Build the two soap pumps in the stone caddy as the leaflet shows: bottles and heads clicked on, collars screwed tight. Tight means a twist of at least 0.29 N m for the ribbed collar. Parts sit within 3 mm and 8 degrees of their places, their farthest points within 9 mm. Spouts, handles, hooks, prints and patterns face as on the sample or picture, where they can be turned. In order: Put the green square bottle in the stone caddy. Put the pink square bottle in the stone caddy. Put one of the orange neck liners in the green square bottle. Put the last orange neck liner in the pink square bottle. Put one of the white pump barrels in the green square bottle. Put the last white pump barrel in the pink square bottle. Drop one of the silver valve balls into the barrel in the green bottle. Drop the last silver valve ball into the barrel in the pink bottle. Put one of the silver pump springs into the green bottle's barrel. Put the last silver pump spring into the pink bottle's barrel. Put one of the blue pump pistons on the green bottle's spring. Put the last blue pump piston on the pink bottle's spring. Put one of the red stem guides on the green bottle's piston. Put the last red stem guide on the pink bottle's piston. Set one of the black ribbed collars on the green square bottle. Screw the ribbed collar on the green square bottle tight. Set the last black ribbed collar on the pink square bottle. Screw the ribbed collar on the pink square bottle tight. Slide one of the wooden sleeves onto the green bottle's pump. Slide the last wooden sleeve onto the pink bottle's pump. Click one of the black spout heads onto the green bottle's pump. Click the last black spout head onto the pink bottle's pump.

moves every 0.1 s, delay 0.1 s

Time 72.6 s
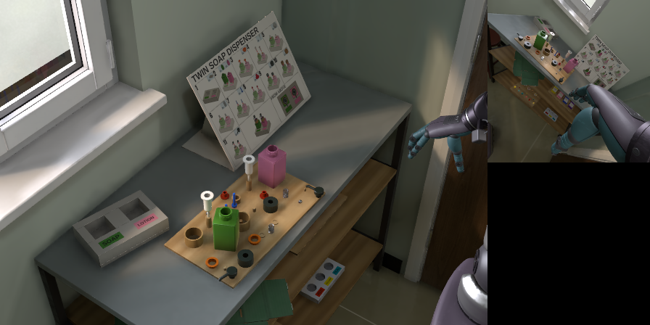C542 R614778563500600500411500545096t515488623i521606624m504606625r487607622l472604602e630673485

hold
B502502500
B507507500
R499500499 B515515500
B523523500
B530530501
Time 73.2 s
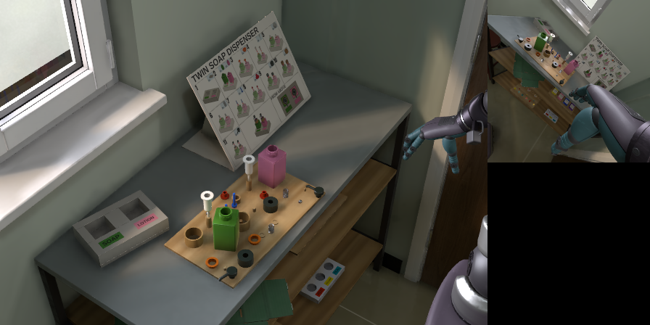C542 R609778561500600500411500545096t515488623i521606624m504606625r487607622l472604602e626673483

B535535501
B540540501
B543543500
B546546500
B548548501
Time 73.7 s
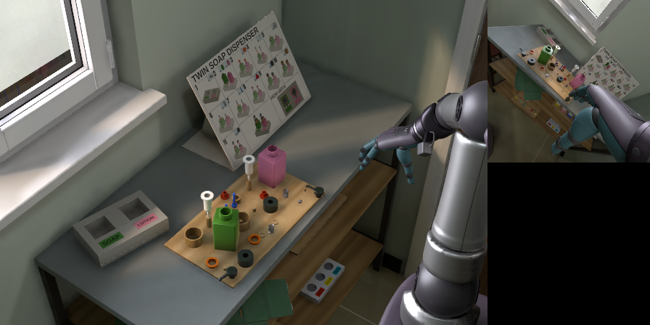C542 R581778552500600500411500545096t515488623i521606624m504606625r487607622l472604602e600673475

B548548501
B547547501
B545545501
B542542501
B538537500
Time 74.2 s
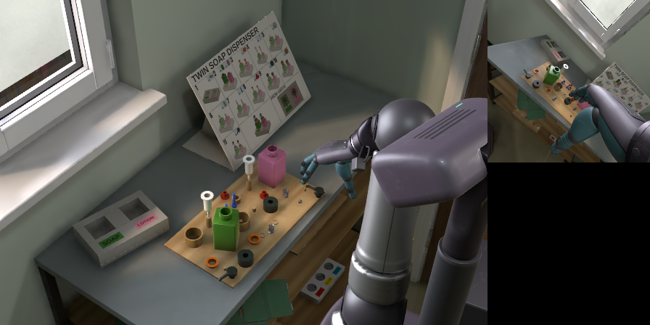C542 R546778540500600500410500544096t515488623i521606624m504606625r487607622l472604602e565673463

B532532500
B526526500
B519520501
B512512500
B505505500
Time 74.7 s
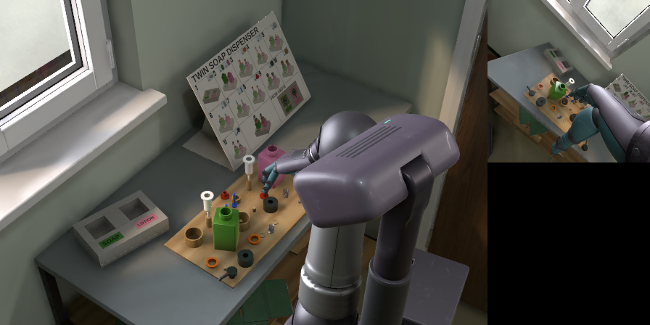C542 R526778533500600500410500544096t515488623i521606624m504606625r487607622l472604602e544673456

hold
hold
hold
hold
hold
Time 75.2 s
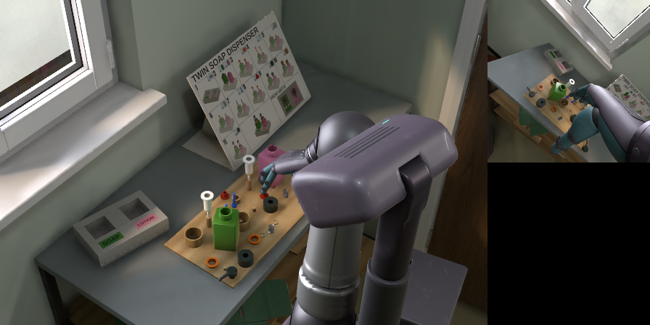C542 R526778533500600500410500544096t515488623i521606624m504606625r487607622l472604602e542673455

hold
Re499504496
R500499500e498508493
Re497513490
R500498499e497515488
Re496518487
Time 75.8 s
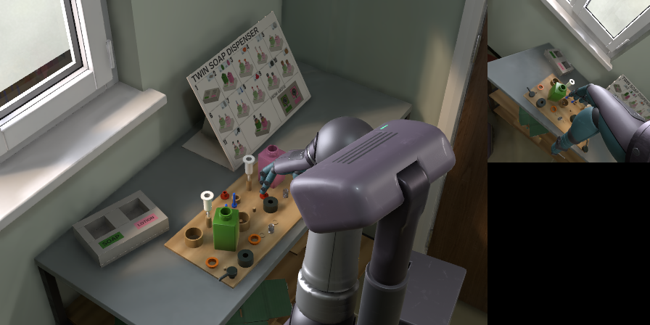C542 R526778533500600500410500544096t515488623i521606624m504606625r487607622l472604602e541675454

Re496521487
Re496523487
Re496524487
Re497524488
Re497523489
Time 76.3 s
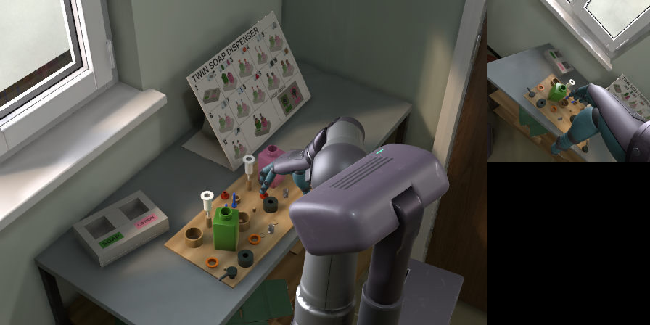C542 R526778533500600500410500544096t515488623i521606624m504606625r487607622l472604602e540684448

Re498522491
R501500500e498520492
Re498517494
Re499513496
hold
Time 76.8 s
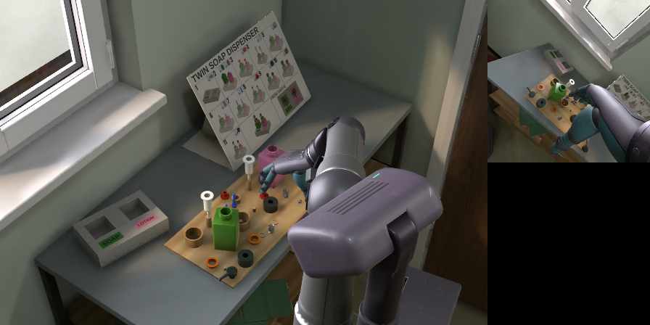C542 R526778533500600500410500544096t515488623i521606624m504606625r487607622l472604602e539693444

R500500500
hold
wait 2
Rr500498500
Ri501500500m501500500r500475500l501490505
Ri502500500m502500500r501445484l504460505
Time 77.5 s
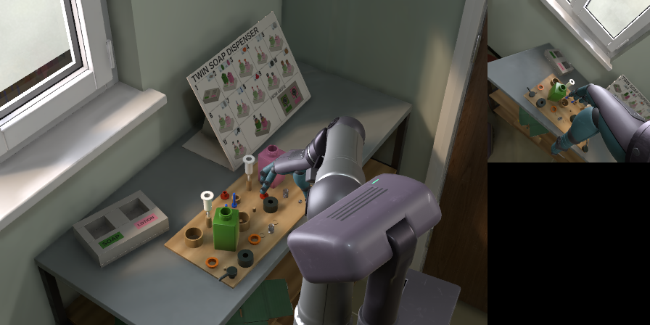C542 R526778533500600500410500544096t515488623i521606624m504606625r487605622l472604602e539695443

Rr502440459l507438484
Ri502500500r503461446l506447457
Rr501487461l503475456
Rr501499483l500497472
Rr500500495l500501493
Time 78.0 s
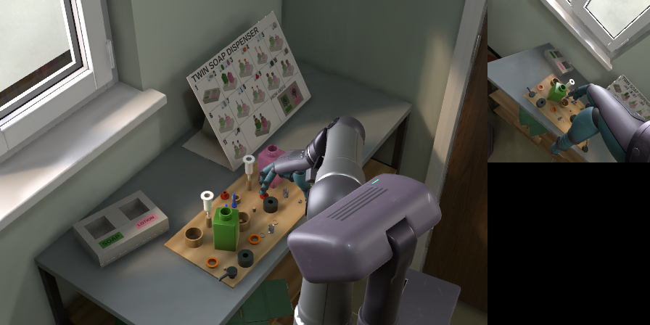C542 R526778533500600500410500544096t515488623i524605624m506606625r490540568l479538566e539695443

R499500500t500506501i500491501m500493500l501501496
R494502500t500512501i500485501m500488500r500500499l501500498
R485504501t500513501i500486500m500488500
R472509502500501500500t500512500i500496500m500488500l500500499
R459512503500502500500t500505500i500497500m500495500
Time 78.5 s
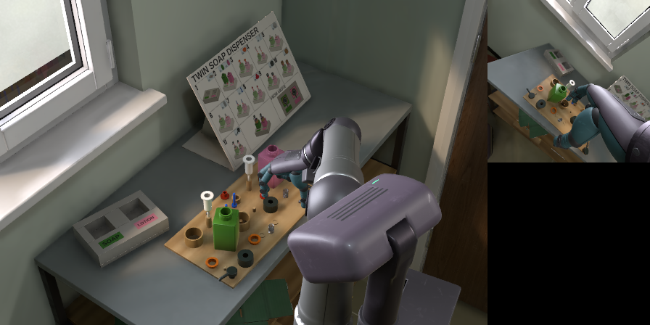C542 R523778534500600500410500544077t515500624i524590625m506594625r490540566l479539560e539695444

R447516504500504500500t500504500m500495500
R440518505500506500500t500511500i499492500m500496500r500500499l500500499
R437519505500508500500t500503500i500499500m500499500r500500501l501500500
R436519505500509500500t500499500m501500500l501500500
R436518505501509500500r500500501
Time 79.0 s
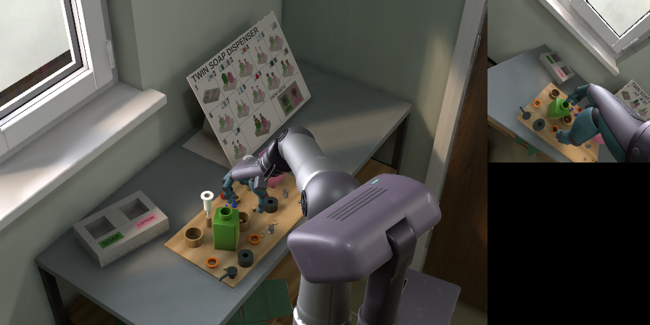C542 R500786536501600499414501551062t515510624i523586625m506588625r490540566l479539559e538695446

R436518505501509501500
R435518505501508501500
R436519505501508501500
R436519505501508500500
R436518505501509500500
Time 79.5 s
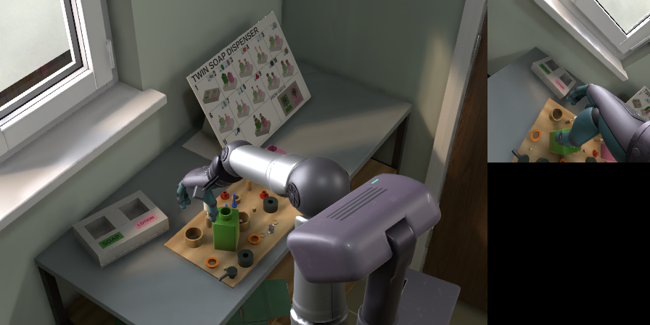C542 R472794538500600500421501561067t515506624i524588625m507588625r490540566l479539560e533697456

R435518505500509500500
R435518505500509501500
R436519505500509501500
R437519505501509501500
R437519505501509500500
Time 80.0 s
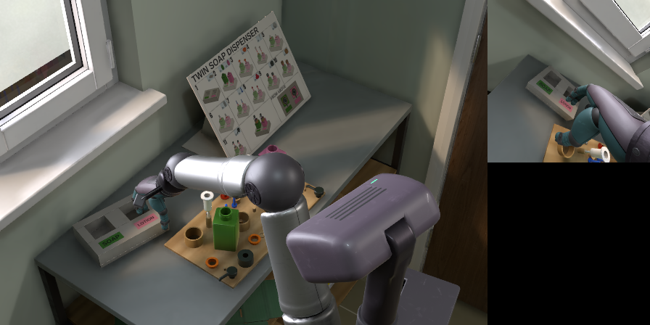C542 R444802541500600499430501571067t515506624i524588625m507588625r490540566l479539560e515702465

R439521504501508500500
R449527503501506500500
R462532503501504501500
R478530502
R490523501
